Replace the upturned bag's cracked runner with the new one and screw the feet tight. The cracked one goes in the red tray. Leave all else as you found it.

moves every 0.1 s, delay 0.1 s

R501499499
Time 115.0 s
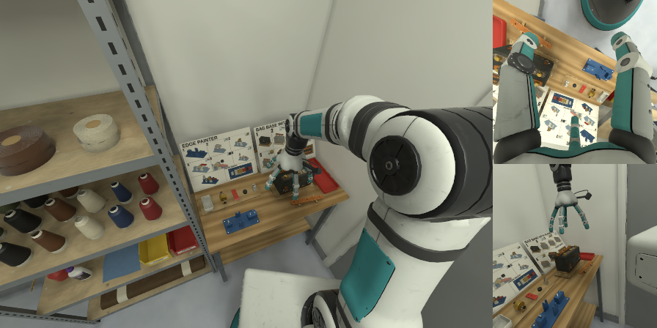C549 R544652367500600500401500511158t500410647i585472647m553573647r447573647l415472647e552535281

B504497500
B514488500
B525478500
B533472500
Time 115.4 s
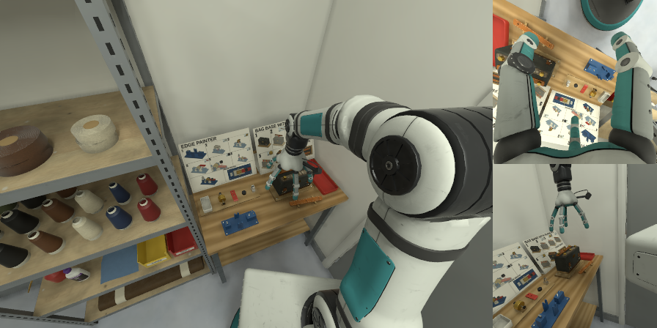C548 R546651369501600500401501511158t500410647i585472647m553573647r447573647l415472647e554535283

B534471500
R500500500 B529476500
B517485500
hold
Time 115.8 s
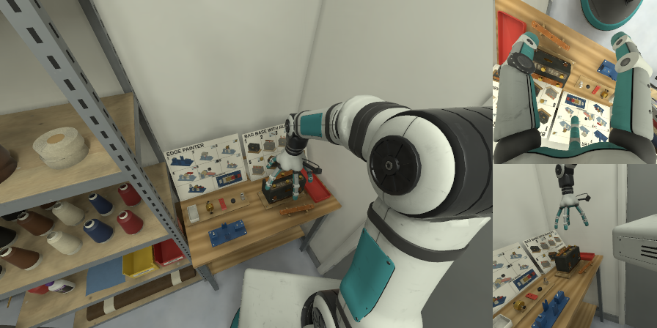C548 R543652370500600499401500510158t500410647i585472647m553573647r447573647l415472647e550535282

hold
hold
hold
hold
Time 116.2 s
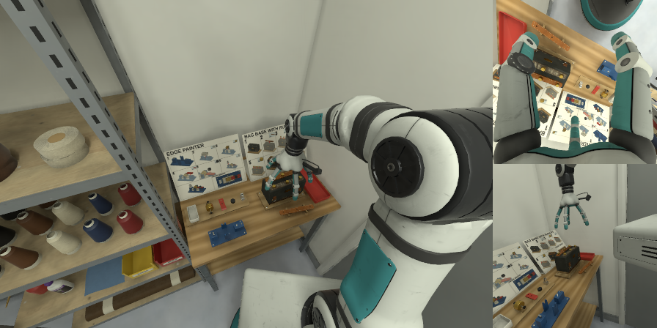C548 R539650368500600500401500512158t500410647i585472647m553573647r447573647l415472647e547534282

hold
hold
hold
hold
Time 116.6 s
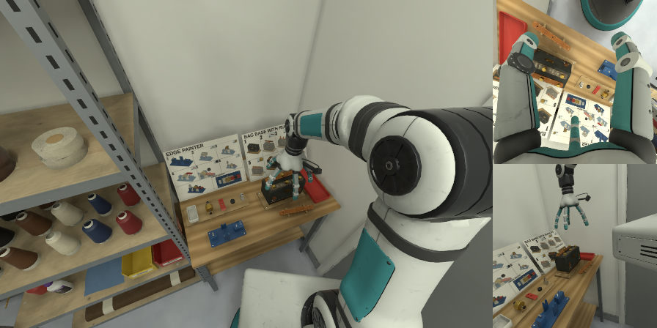C548 R542651369500600500401500511158t500410647i585472647m553573647r447573647l415472647e551535283

hold
R500502504500508500500t500503500i497501500m498497500r502498500l503501500
R499505508500519500500t500506500i494502500m496495500r504495500l506502500
R498506511500532500500t500509500i491503500m495493500r505492500l509503500
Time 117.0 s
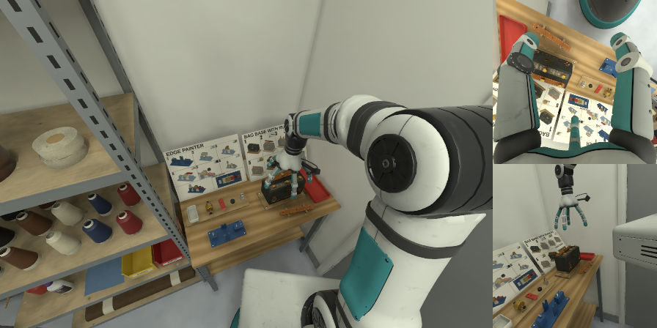C548 R542652371500600500402500519158t500412647i583473647m551571647r448571647l417473647e551535285

R498506512501542500500t500510500i491503500m494492500r506492500l509503500
R498507512501548500500t500509500i490503500m494492500r506492500l510503500
R498506511500551501500t500507500i490503500m494491500r506492500l510503500
R498506511500552501500t500505500i490503500m494491500r506491500l510503500
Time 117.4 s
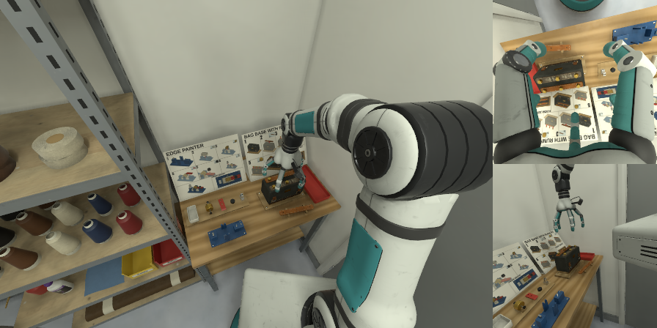C548 R541655377500600500434500575135t500424647i571477647m544561647r456561647l429477647e550537290

R498506512501551500500t500505500i490504500m494491500r506491500l510504500
R497507512501551500500t500506500i490504500m494491500r506491500l510504500
R497507511500551500500t500507500i490504500m493491500r507491500l510504500
R498507511500551500500t500508500i489503500m493491500r507491500l511503500
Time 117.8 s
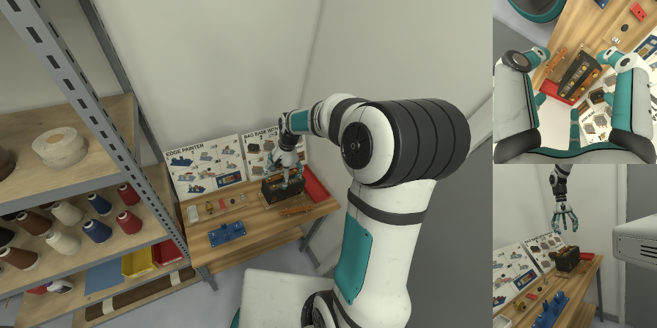C548 R539659382500600500506500600113t500431647i559481647m537550647r463550647l441481647e549540296

R498508511500551500500t500509500i489503500m493491500r507491500l511503500
R498509510501552500500t500509500i489503500m493491500r507491500l511503500
R498509509501552500500t500509500i489504500m493491500r507491500l511504500
R499510509501551500500t500509500i489504500m493490500r507490500l511504500
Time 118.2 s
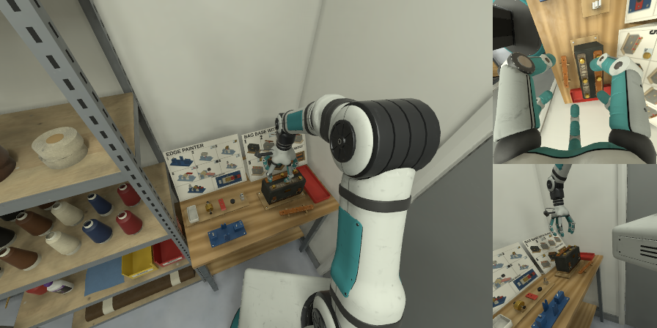C548 R538663387500600500574500567087t500442647i547485647m529540647r471540647l453485647e548543302

R499511508500551501500t500509500i489504500m493490500r507490500l511504500
R499512507500551501500t500510500i489504500m493490500r507490500l511504500
R500513505501552500500t500511500i488504500m493490500r507490500l512504500
R500513503501552499500t500511499i488503499m493490499r507490499l512504499
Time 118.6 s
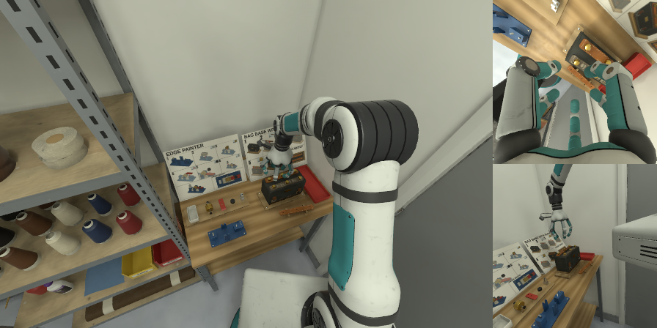C548 R537668391500600499600500495061t500454647i534489647m520528647r480528647l466489647e548547307

R500513501500551500500t500511499i494502499m496495499r504495499l506502499
R500514500500551500500t500511500i495501500m497496500r503496500l505501500
R501515499500549500500t500511500i497501500
R501514499501540500500t500501500i497501499m498497499r502497499l503501499
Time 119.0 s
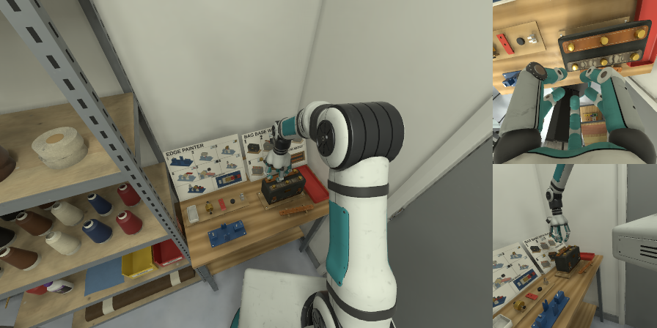C548 R537675392500600499568499427040t500468647i525492647m515521647r485521647l475492647e547550311

R501514498501529500500t500504498i492503496m495493496r505493496l509503496
R501512498500516500500t500503500i499500500m500500499r500499500l501500500
R501509499500506500500i501499501m501502501r499502501
R501505499t500503501r498503502l496499502
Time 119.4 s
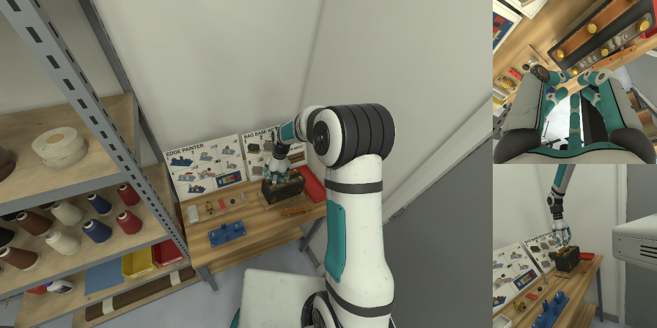C548 R537681392500600500537500407030t500473646i520493645m512517645r487517645l480493645e547552314

Rt500502499i497501499m498497499r502497499l503501499
Rt500501500i501500500m501501500r499501500l499500500
hold
hold
hold
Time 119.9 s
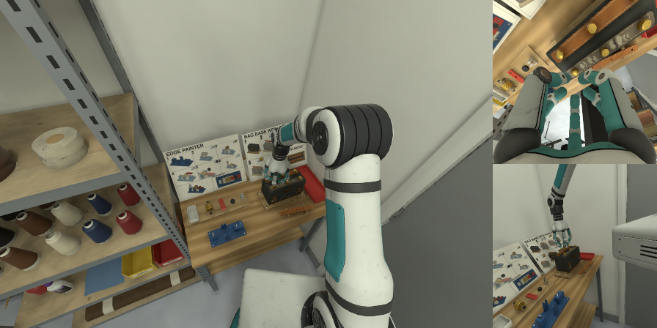C548 R537682392500600500536500407031t500475646i522493646m514519646r486519646l478493646e547553315

hold
R502498498
hold
hold
hold
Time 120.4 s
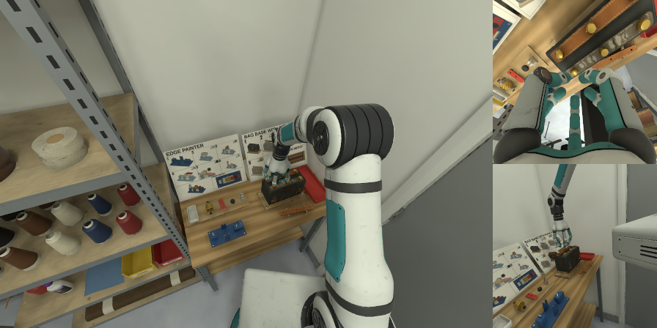C548 R537681392500600500536500407033t500475646i523492646m515520646r485520646l477493647e547553314

R501505499t500503500i498501500m499498500r502498500l502501500
R501512498t500502499i497501499m498498499r502497499l504501499
R502519498t500506497i492503496m495493496r505493496l509503496
R502523498t500501500i499500500m499499500r501499500l501500500
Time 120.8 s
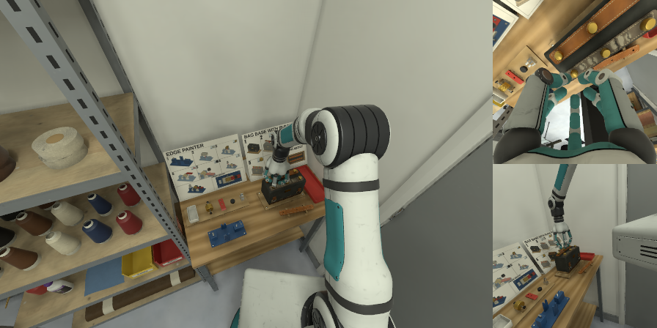C548 R537685392500600500536500407029t500478646i521493646m513519646r487518646l480493646e547554316

R501521499501501500500t500501500i499500500m499499500r501498500l502500500
R501515499t500504499i495502498m497496498r503495498l505502498
R501509499t500498501i503499501m502502501r499502501l498499501
R501506498t500498502i503499502m502502502r498503502l496499502
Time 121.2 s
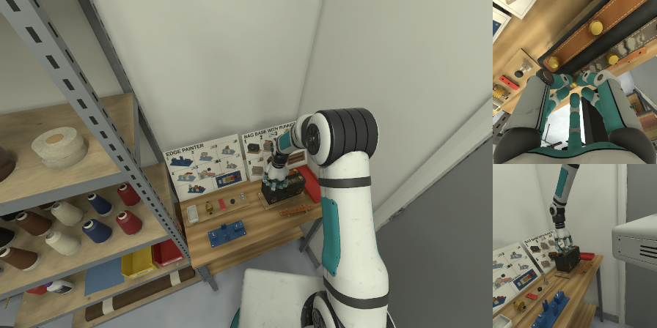C548 R537694392500600500536500407020t500481645i516495644m510515644r490514644l484495644e546558320

R501503499t500497502
hold
hold
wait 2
R500500499t500504500i497501500m498497500r502497500l504501500
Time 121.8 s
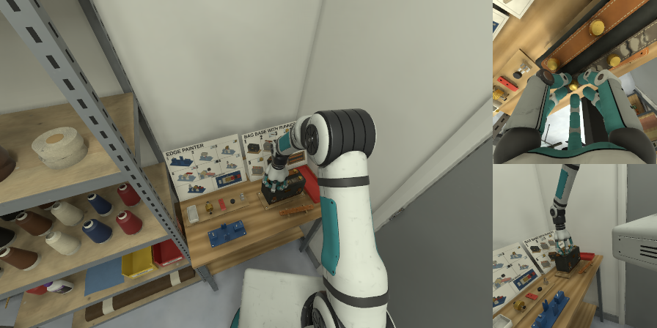C548 R537695392500600500536500407028t500478647i521493647m513518647r487518647l480493647e546559321

R499501500500499500500t500506500i495502500m497496500r503496500l505502500
R500501500t500506500m497496500r503495500l505502500
R501500499500498500500t500505500i495502500m497496500r503495500l505502500
R501499498500495500500t500502499i498501499m499498499r502498499l503501499
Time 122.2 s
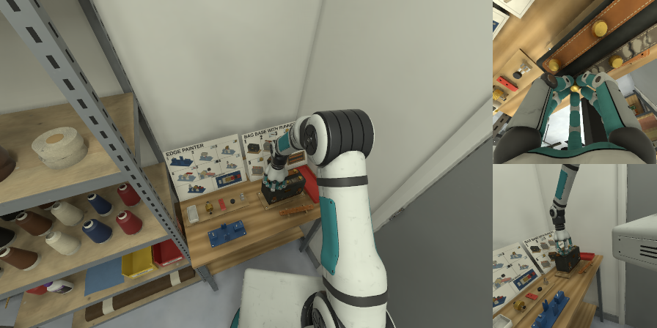C548 R537696392500600500537500407018t500484647i517495647m511514647r490514647l484495647e546560321

R501499498500490500500t500505497i494502496m496495496r504495496l507502496
R501499498500474500500t500506496i493502496m496494496r505494495l508503495
R501499499500457500500t500504498i497501498m498497498r502497498l504502497
R501499499500450500500i497500499
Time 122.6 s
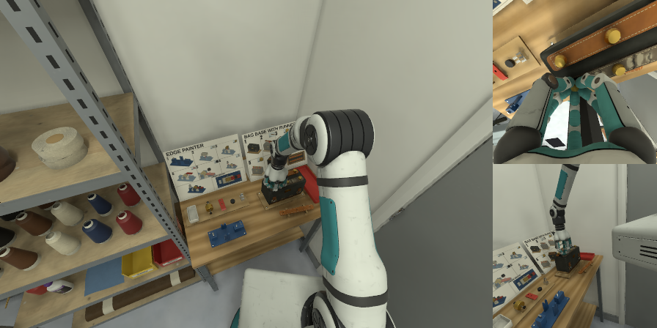C548 R537696392500600500562500422012t500486646i514496645m508511645r492511645l487495646e546560321

R501499499500449500500t500504498i496500498m498497498r502497498l505502497
R501499499500449500500t500505498i495500498m498496498
R501499499500448500500r503497498
R501499499500448500500
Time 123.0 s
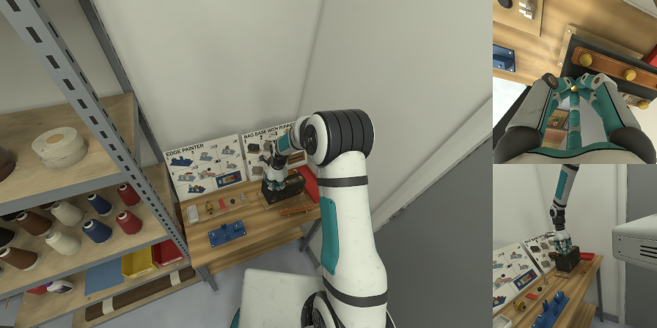C548 R537696392500600500599500488012t500486646i514496645m508511645r492511645l487496645e546560321

R501499499499449500500
R501499499499449500500
R501500499500449501500
R501500498500449501500
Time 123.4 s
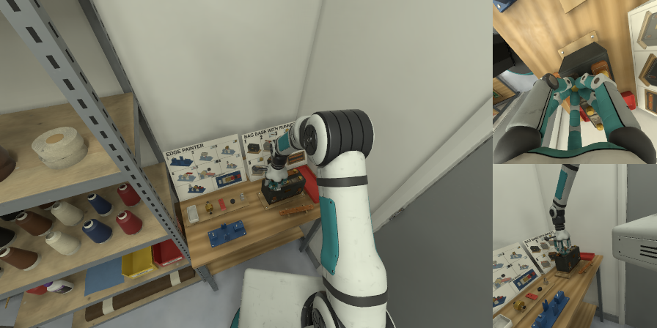C548 R537696392500600500579500561012t500486646i513496645m508511645r492511645l487496645e546560321

R501499498500449500500
R501500499500448500500
R501500499500448500500m498495497l504502498
R501499499500449500500
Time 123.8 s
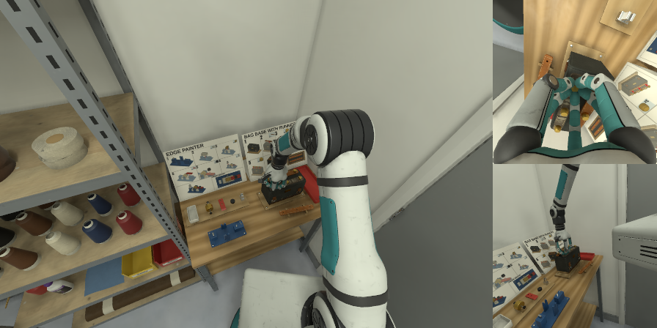C548 R537696392500600500513500599012t500486646i513496645m508511645r492511645l487496645e546560321

R501500499500449500500
R501500499500449500500
R501500498500449500500
R501500498500448500500
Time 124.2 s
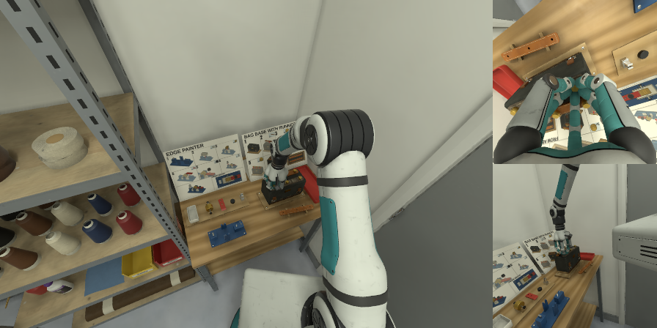C548 R537696392500600500440500580011t500486646i513496645m508511645r492511645l487496645e546560322

R501500499500448500500
R501500499500449500500
R501500498500449500500
R501500498500449500500
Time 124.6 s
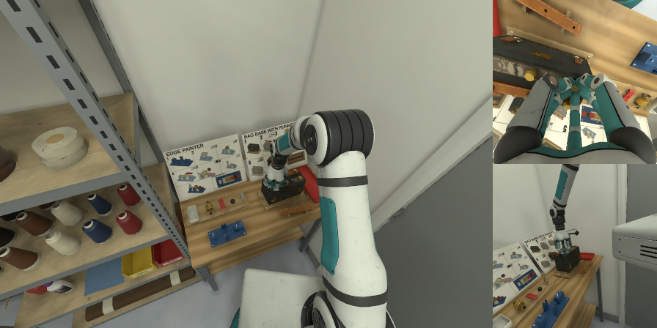C548 R537696392500600500401500515011t500486646i513496645m508511645r492511645l487496645e546560322

R501500498500449500500
R501500498500449500500
R501500498500448500500
R501500498500448500500
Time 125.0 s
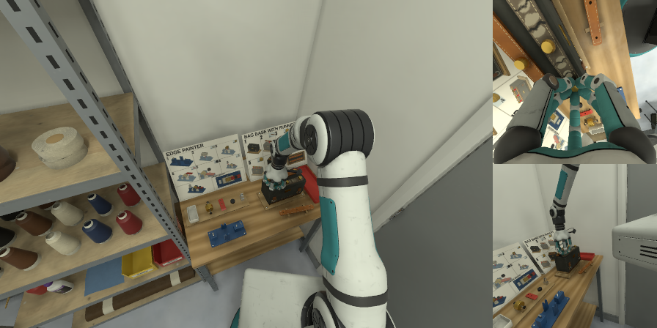C548 R537696392500600500419500442011t500486646i513496645m508511645r492511645l487496645e546560321

R501500498500449500500
R501500498500449500500
R501500498500462500500
R501500498500483500500
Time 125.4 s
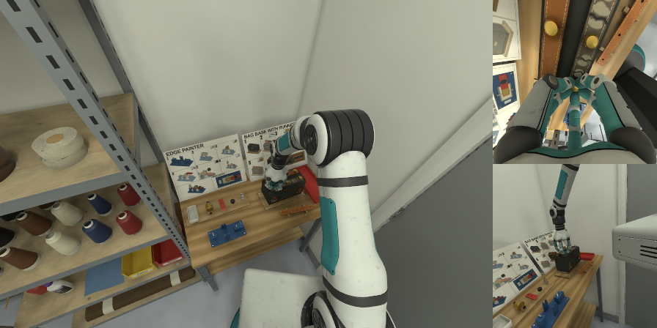C548 R537696392500600500481500402011t500486646i513496645m508511644r492511645l487496645e546560321

hold
hold
Rt500504498i497501499m498496498r501498499l503501499
R501500498500503501500t500501500i499500500m500499500r500499500l501500500
R501500498500508501500t500499500i501500500m500501500r500501500l499500500
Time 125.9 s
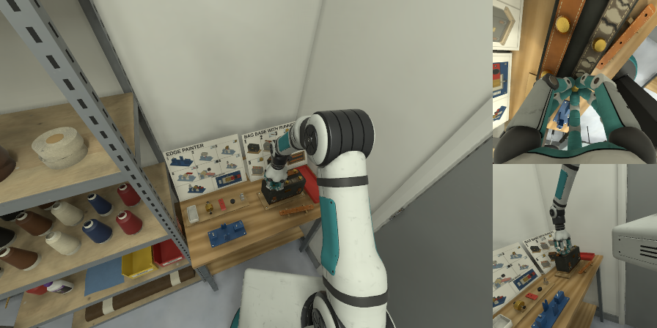C548 R537696392500600500489500401011t500486646i513496645m508511645r492511645l487496646e546560321

R501500498500516500500m500501500r500501500
R501500499499531500500t500499500m501501500r499501500
R501500499499545500500i501500500m501501500r499501500l499499500
R501500499500550500500t500497500i504499500m502503500r498503500l497498500
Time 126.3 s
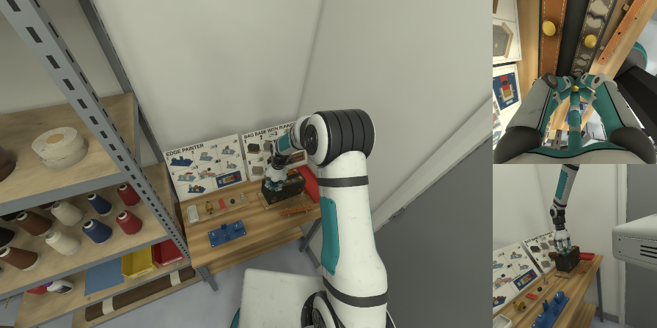C548 R537696392500600500464500407014t500484647i514495646m509512645r491512646l486496646e546560321

R501500498500551500500t500496499m502503500r498503500l496498500
R501499498500551500500r498502500
R501499499500551500500
R501499500500551500500t500499500m501501501r499501500
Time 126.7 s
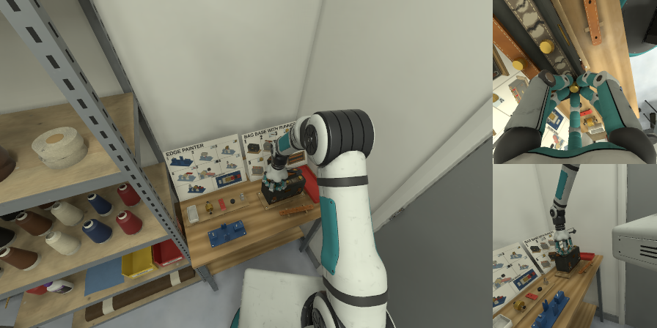C548 R537696392500600500409500458021t500481646i518494645m511515645r489515646l482494646e546560321

R501499499500551500500t500499501i501499501r499501501
R501499499500550500500l499500501
R501498499500550500500m500501501
R501498499500551500500i501500500m500501501
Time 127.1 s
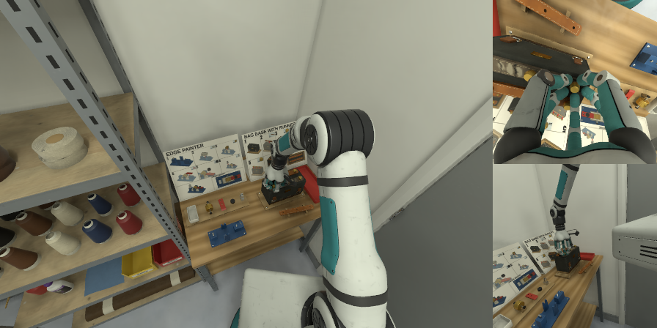C548 R537696392500600500406500533024t500480647i519494646m512516646r488516646l481494646e546560321

R501499499500551500500
R500499499500551500500
R500499499500551500500
R501499499500551500500
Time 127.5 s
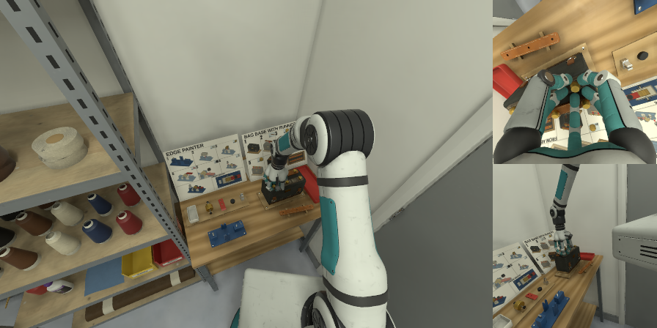C548 R537696392500600500456500590025t500479647i520494646m512517647r488516647l480494647e546560321

R501499499500551500500
R501499499500550500500
R501499498500550500500
R501499498501551500500
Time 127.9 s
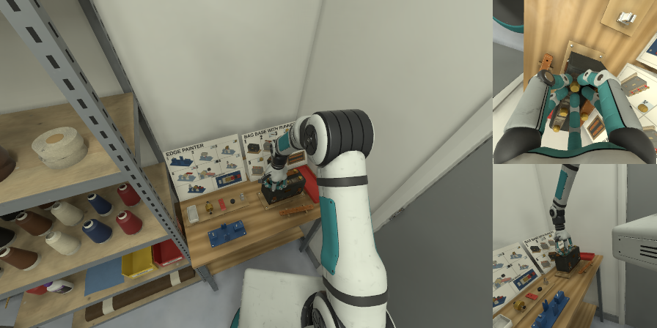C548 R537696392500600500530500595025t500479647i520494646m512517647r488516647l480494647e546560321

R501499499501551500500
R501499499500551500500
R501499499500551500500
R501499499500551500500
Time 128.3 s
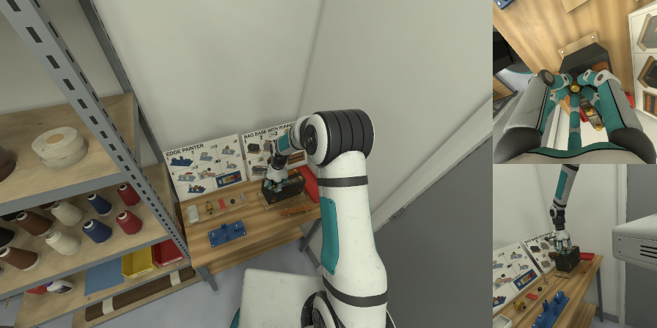C548 R537696392500600500588500547025t500479647i520494646m512517647r488516647l480494647e546560321

R501499499500550500500
R501499499501550500500
R501499498501551500500
R501499498500551500500
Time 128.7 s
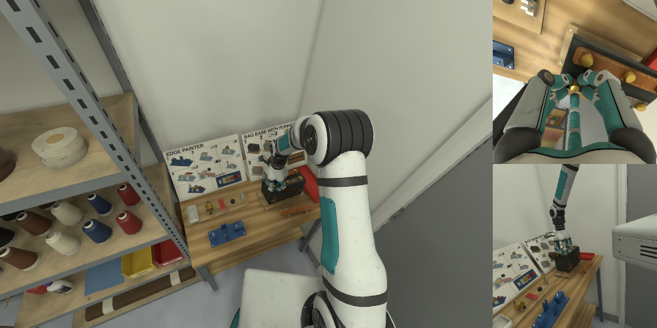C548 R537696392500600500596500473025t500479647i520494646m512517647r488516647l480494647e546560321

R501499499500551500500
R501499500500551500500
R501499499500537500500
R501499499501516500500
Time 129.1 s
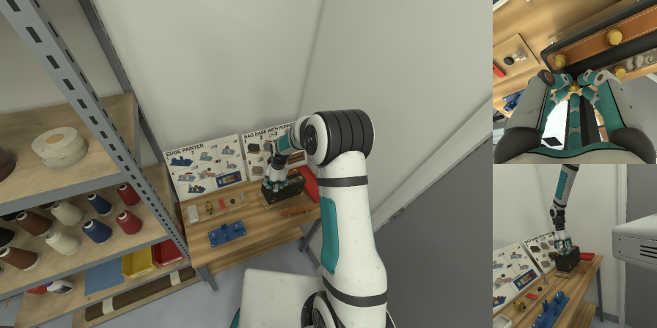C548 R537696392500600500550500413025t500479647i520494646m512517647r488516647l480494647e546560321

R501499498501504500500
hold
Rt500501500l501500500
R500499500500499500500t500504500i497501500m498497500r503497500l504501500
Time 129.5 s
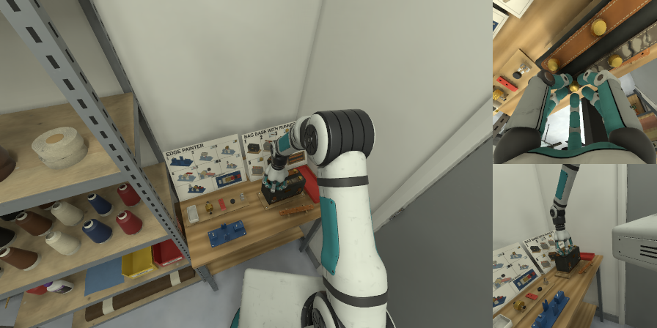C548 R537696392500600500536500407025t500479647i520494646m512517647r488516647l480494647e546560321

Rt500505500i496501500m497496500r503496500l505501500
R501499499500499500500t500505500m497495500r503496500l505501500
R501499499500498500500i496501501r502497500l504501500
R501499499500485500500t500503499i497501499m498497498r502497498l504501498
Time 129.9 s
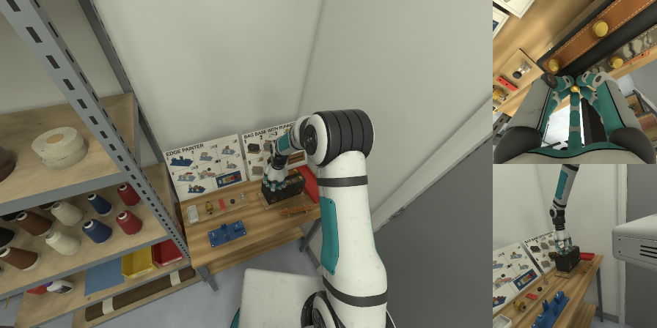C548 R537696392500600500537500407017t500484647i517494646m510514647r490513647l484495647e546560321

R501499499500465500500t500505497i494502497m496495496r504494496l507503496
R501499499500452501500i495502496m496494496
R501499499500449501500t500505497r505495496l507503496
R501499499500448500500i496501497
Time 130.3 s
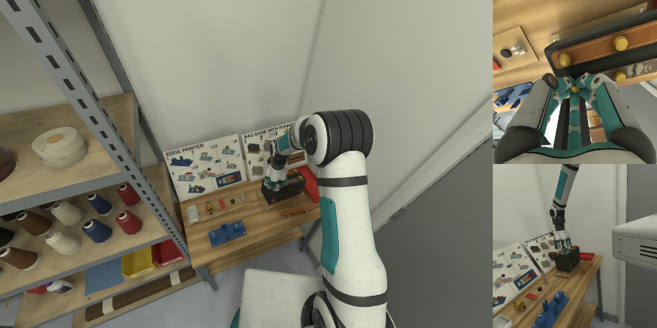C548 R537696392500600500574500433013t500485646i514496646m508512646r491512646l486495647e546560321

R501499499500448500500
R501499499500448500500i496500498
R501499499500448500500
R501499499500448500500
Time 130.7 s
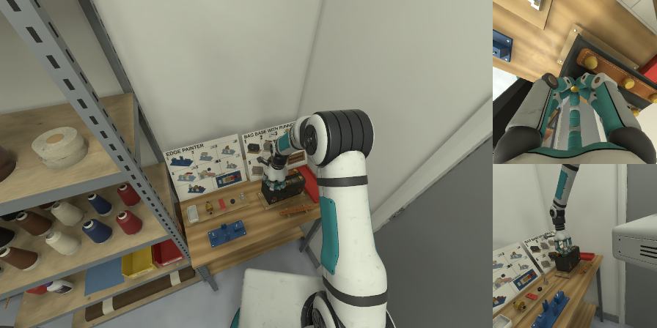C548 R537696392500600500600500505013t500485646i514496645m508512646r491512646l486495646e546560322

R501499499500448500500
R501499499500448500500
R501499499500449501500i497501499r504495497
R501499499500449501500
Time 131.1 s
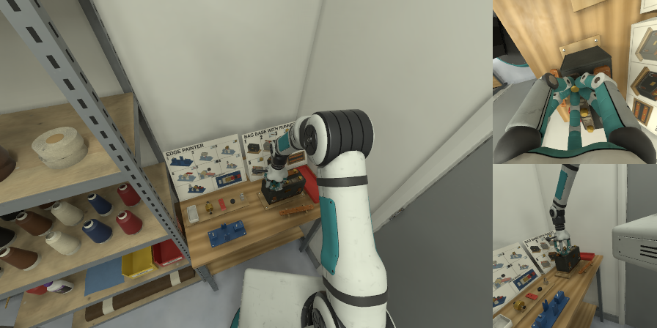C548 R537696392500600500567500574013t500485646i514495645m509512646r491512646l486495646e546560322

R501499499500448500500
R501499499500448500500
R501499499500448500500
R501499499500448500500
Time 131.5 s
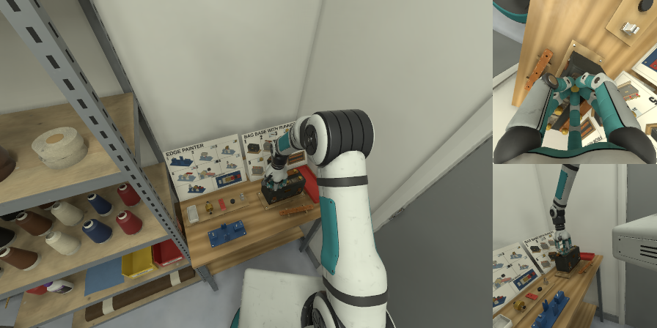C548 R537696392500600500496500600013t500485646i514495645m509512646r491512646l486495646e546560322

R501499499500448500500
R501500499500448500500
R501499498500448500500
R501499498500448500500
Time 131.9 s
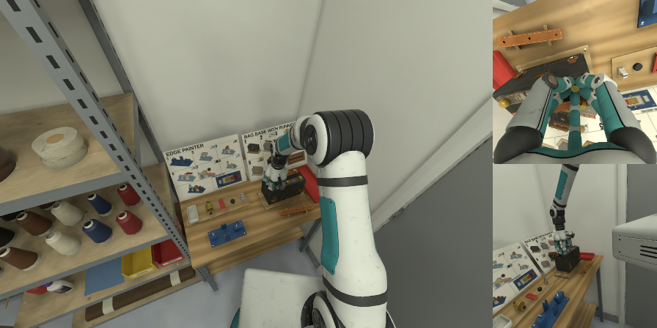C548 R537696392500600500426500567013t500485646i514495646m509512646r492512646l487495646e546560322

R501500498500448500500t500505497i497500499m497494496l506504496
R501499498500448500500
R501499498500448500500
R501500499500448500500
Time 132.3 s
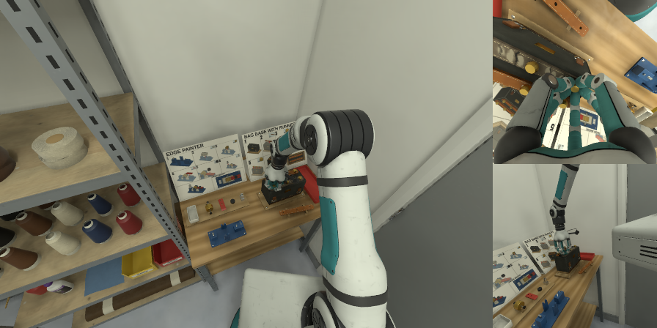C548 R537696392500600500400500495013t500486646i514495646m509512646r491512646l486496646e546560321

R501500498500449500500
R501499498500449501500
R501499498500448501500
R501500499500448500500
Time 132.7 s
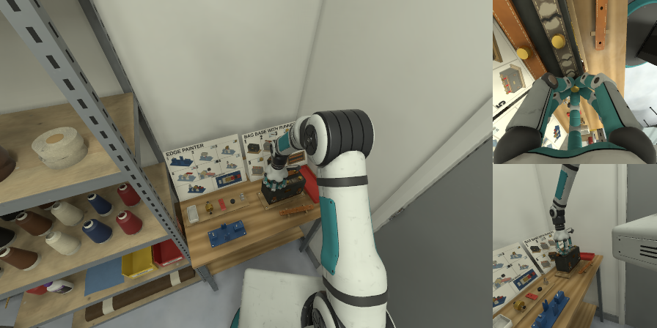C548 R537696392500600500433500426013t500486646i514495646m509512646r491512646l486496646e546560321

R501500498500454500500
R501499498500474500500
hold
Ri498501499m496495498r503494497l507502496
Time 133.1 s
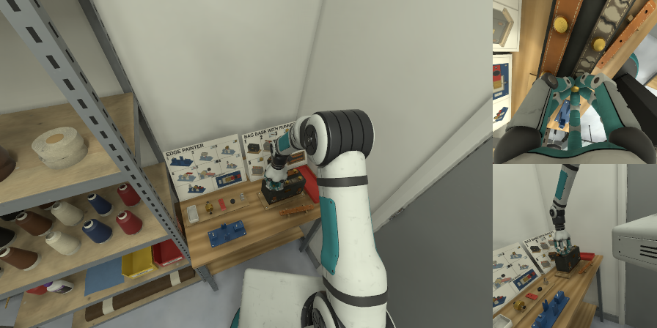C548 R537696392500600500488500401013t500486646i514495646m509512645r492512646l486496646e546560321

hold
Rt500503498i499501499m498497498r502496497l505502497
Rt500501500i499500500m500499499r501499500l501501500
R501500499501503500500t500499500i501500500m500500499r500501500l500501500
R501500499501509500500m501501500r500501500l499500500
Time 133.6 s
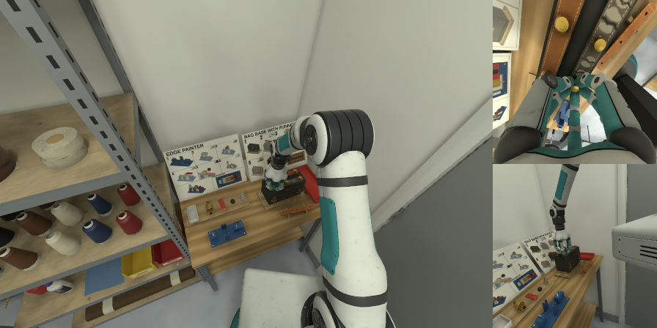C548 R537696392500600500488500401014t500485646i514495646m509512646r491512646l486495647e546560321

R501500499500518500500i501500500r500501500
R501499499500533500500t500499500i502500500m501501500r499501500l499500500
R501499499500545500500t500497500i504499500m502503500r498503500l497499500
R501499499500550500500i503499500
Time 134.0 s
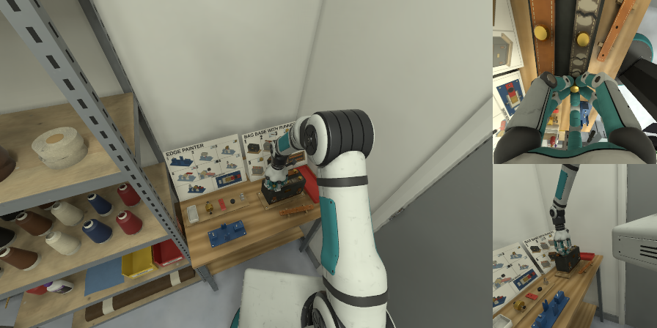C548 R537696392500600500452500412017t500483646i516494646m510513646r491514646l484495647e546560321

R501499499500551500500i501499500m501501500l498499499
R501499499500551500500t500499500i501500500m500501500r499501500l498499500
R501499499500551500500t500499500m500501500r499501500
R501499499501551500500t500499500
